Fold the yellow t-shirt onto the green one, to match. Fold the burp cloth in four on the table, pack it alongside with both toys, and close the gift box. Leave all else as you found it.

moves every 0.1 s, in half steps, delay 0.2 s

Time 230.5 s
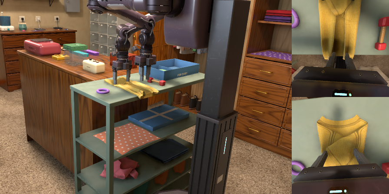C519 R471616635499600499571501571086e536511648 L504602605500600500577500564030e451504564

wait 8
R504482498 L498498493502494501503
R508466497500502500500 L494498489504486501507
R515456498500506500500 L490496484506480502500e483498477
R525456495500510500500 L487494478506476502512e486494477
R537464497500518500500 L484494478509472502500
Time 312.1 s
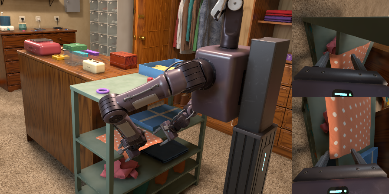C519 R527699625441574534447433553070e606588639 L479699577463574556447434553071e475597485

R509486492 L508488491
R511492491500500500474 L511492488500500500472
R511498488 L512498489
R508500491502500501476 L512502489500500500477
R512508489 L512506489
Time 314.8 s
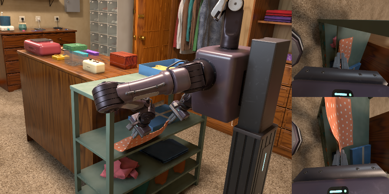C519 R541664611451584524440447560002e626572644 L493664564473584547440447560002e473579467

R504440495494500492500 L504440495492500493500
R503440497494500492500 L503440497492500493500
R503440497495500493500 L503440497492500493500e493470520
R503440497495500493500 L504440498492500493500e492464522
R501440498494500495500e503462497 L504440498494500495500
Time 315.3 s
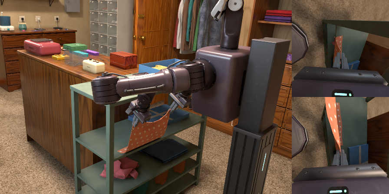C519 R542647611456588519437455563002e626563644 L493647563478588542437454563002e471573470

R501440498494500495500 L503440500494500495500
R501438498494500495500e498482496 L503438500494500495500e497458513
R501440498495500493500e504468495 L503438500494500495500e496446510
R503442500494500495500 L503440500494500495500e502444507
R501454498495500496500 L501454498495500496500e503458503
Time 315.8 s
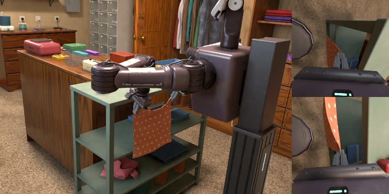C519 R542630610461591515435461565002e626554644 L494630562483591537435462565002e469563474

R501470498495500496500 L501470498497500497500e503474503
R500486500 L500486500e500490503
L502496501498500499500e499496504
R501498498
hold
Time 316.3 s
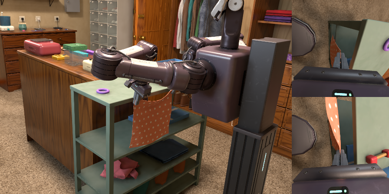C519 R542620610464593511433467567002e628548642 L494620562486593533434466566002e470553475

hold
R501496498 L501496498
R501490498e497490500 L501488498e500492497
R501480498e497480500 L501480498e500482500
R501474498e496474502 L501474498e500474500
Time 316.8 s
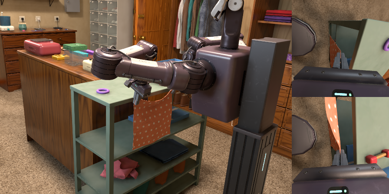C519 R542620610464593511433466567002e628548642 L494620563486593533433466567002e470553475

R501468498e496470502 L501468498e499468502
R501460498e497462500 L501460498e499462502
R503454500e498458499 L503454500e500460500
R504450498e498460499 L503450500e500460500
R501454498e497462500 L503454497e499460502
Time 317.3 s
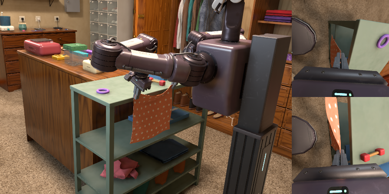C519 R542612610464593511433466567002e627540642 L494612563486593533433466567002e470545475

R501458498e497460500 L501456498e499460502
R503462500e497462500 L501462498e499462502
R503458500e497460500 L501458498e499460502
R501456498e497458500 L503456500e500458500
R501460498e497462500 L503460500e499462502
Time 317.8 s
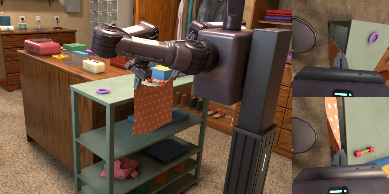C519 R542599610464593511433466567002e628528642 L494599562486593533433466567002e470534475

R504464498e497464500 L501462498e499464502
R503460500e497460500 L501460498e500460500
R501458498e497460500 L501460498e500460500
R501460498e497462500 L501460498e499462502
R501458498e497460500 L503458500e499460502
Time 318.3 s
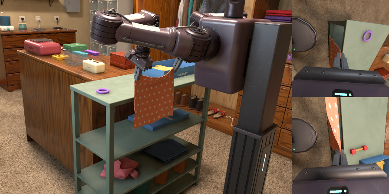C519 R542588610464593511433466567002e628517642 L494588563486593533433466567002e470522475

R501458498e497462500 L503458500e499460502
R503460500e497464500 L501460498e499462502
R504458498e497460500 L501458498e500460500
R503458497e497458500 L501458498e500460500
R501460498e497462500 L504460498e499462502
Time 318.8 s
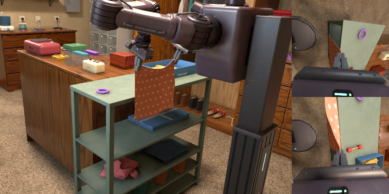C519 R542577610464593511433466567002e628506642 L494577563486593533433466567002e470511475

R501462498e497464500 L504462498e499464502
R503464500e497464500 L501462498e499466502
R503460500e497462500 L501460498e499462502
R503458497e497460500 L501458498e499458502
R503458497e497460500 L503456500e499458502
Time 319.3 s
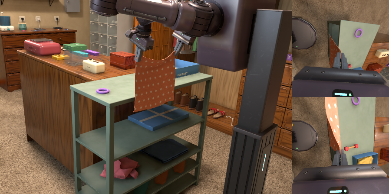C519 R542566610464593511433466567002e628495642 L494566563486593533433466567002e470500475

R501458498e497460500 L504458498e499460502
R503460500e497462500 L501460498e499462502
R503458500e497460500 L501458498e500460500
R501460498e497460500 L503460500e499460502
R501460498e497462500 L504460498e499462502
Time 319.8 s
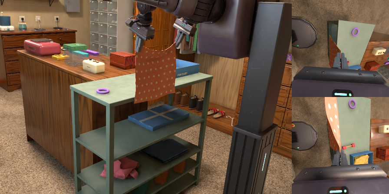C519 R542555610464593511433466567002e628484642 L494555563486593533433466567002e470489475

R503460497e497462500 L503460497e499462502
R503458497e497460500 L501458498e500460500
R501460498e497464500 L501460498e499462502
R503468500e496466502 L503468500e499466502
R503476500e496470502 L503476500e497470503
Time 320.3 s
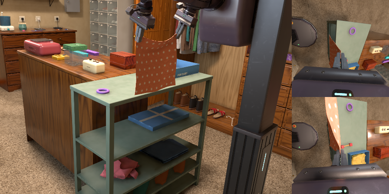C519 R542544610464593511433466567002e628472642 L494544563486593533433466567002e470478475

R501482498e496480502 L503482500e499480502
R503490497e497492500 L503490497e500492500
hold
hold
hold
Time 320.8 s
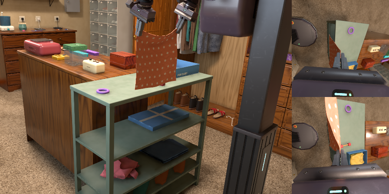C519 R542538610464593511433466567002e627466642 L494538563486593533433466567002e470471475

hold
hold
L503498500
hold
hold
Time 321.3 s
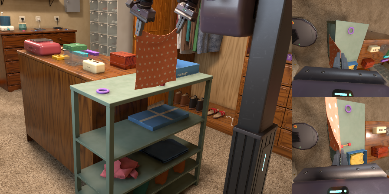C519 R542538610464593511433466567002e628466642 L494538562486593533433466567002e470471475

hold
hold
B502500500
B509500500
B518500500
B527500500
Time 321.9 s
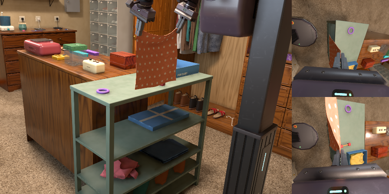C519 R542538610464593511433466567002e627466643 L494538563486593533433466567002e470471475

B535500500
B541500500
B543500500
B543500500
B541500500
